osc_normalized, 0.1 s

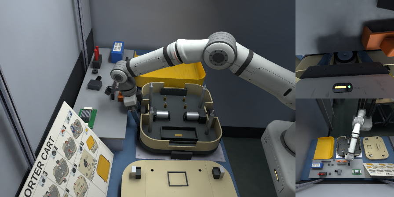R 694 -125 49, -31 -4 -95, 14 -99 0, 82. Base. Camera 578 647 769, 8 -77 -63, -99 -14 6

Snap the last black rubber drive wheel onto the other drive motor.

[0.023, 0.002, 0.007, 0.000, 0.000, 0.000, -0.49, 0.000, 0.000, 0.000]
